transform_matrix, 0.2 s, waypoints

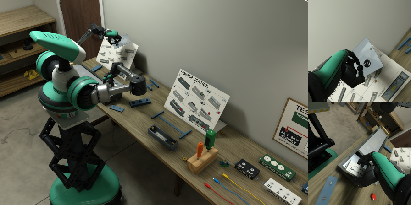R 335 25 992, 1 -15 -99, -22 96 -15, 35, tips 15 21 124, 24 71 125, 6 71 125, -10 43 56, -22 42 51. L 598 279 1166, 35 3 -94, -88 34 -32, 10, tips 17 -29 108, 18 -63 108, 6 -45 63, -10 -43 56, -22 -42 51. Base. Camera -596 -1443 2232, 53 57 -62, 74 -67 2
right matrix: -0.976 -0.218 0.011 0.335 -0.217 0.965 -0.148 0.025 0.022 -0.146 -0.989 0.992; gripper: 0.035; thumb: 0.015 0.021 0.124; index: 0.024 0.071 0.125; middle: 0.006 0.071 0.125; ring: -0.010 0.043 0.056; little: -0.022 0.042 0.051
left matrix: -0.312 -0.883 0.352 0.598 -0.939 0.344 0.030 0.279 -0.148 -0.321 -0.936 1.166; gripper: 0.010; thumb: 0.017 -0.029 0.108; index: 0.018 -0.063 0.108; middle: 0.006 -0.045 0.063; ring: -0.010 -0.043 0.056; little: -0.022 -0.042 0.051
base: 0.000 0.000 0.000

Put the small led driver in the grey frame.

right matrix: -1.000 0.010 -0.011 0.336 0.011 0.988 -0.154 0.058 0.010 -0.154 -0.988 0.986; gripper: 0.021; thumb: 0.016 0.037 0.121; index: 0.023 0.062 0.123; middle: 0.006 0.063 0.123; ring: -0.010 0.044 0.056; little: -0.021 0.041 0.052
left matrix: -0.313 -0.885 0.345 0.599 -0.940 0.341 0.024 0.278 -0.140 -0.317 -0.938 1.167; gripper: 0.000; thumb: 0.021 -0.054 0.093; index: 0.023 -0.040 0.092; middle: 0.006 -0.044 0.063; little: -0.021 -0.041 0.051
